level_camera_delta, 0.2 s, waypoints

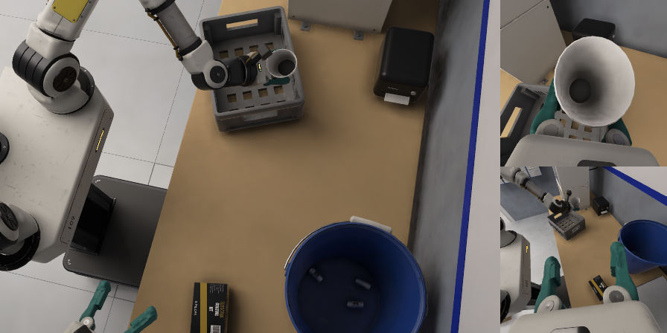R -217 750 34, 46 41 78, 88 -16 -44, 72. L 29 1029 585, 80 48 36, 19 36 -91, 51. Camera 1273, -4 95 31, 100 4 0

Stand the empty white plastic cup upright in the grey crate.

R500500499500500500500 L480530560468485511498
